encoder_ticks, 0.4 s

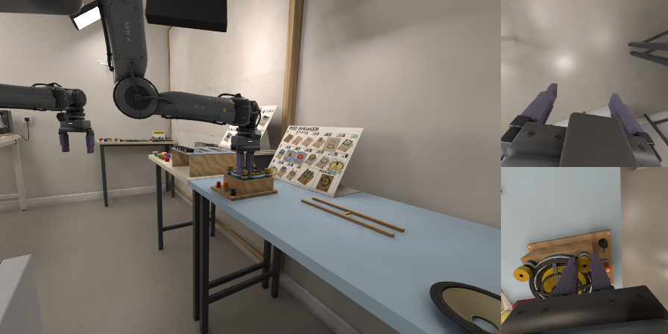R joints 2 -3 58 95 -39 -95 -55, 291 -521 896, 0 0 -100, -58 82 0, 25. L joints 0 1 -11 99 4 -99 7, 427 180 927, 0 0 -100, 0 -100 0, 94. Torso joints 607. Camera -510 -545 1055, 98 0 -18, 1 -100 4
2070,2013,2711,3133,1608,967,1423,25,2051,2054,1924,3171,2088,923,2132,94,607

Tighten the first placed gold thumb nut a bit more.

2040,2011,2642,3153,1865,976,1797,0,2052,2053,1924,3170,2088,923,2132,94,607
